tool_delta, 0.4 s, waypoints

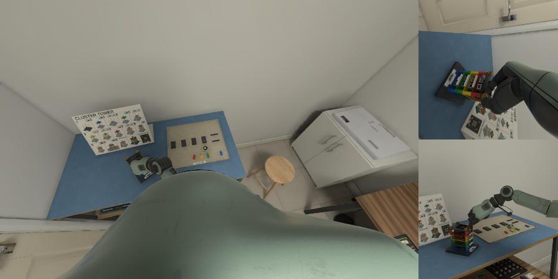R -392 785 329, -30 69 66, -91 0 -42, 3, tips 20 40 148, 22 70 150, 8 54 76, -14 52 67. Base. Camera 941, 0 85 53, 100 0 0

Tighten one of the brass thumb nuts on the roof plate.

R500499500500500500503t500497500i501501500m500500500r500500500 B500500500
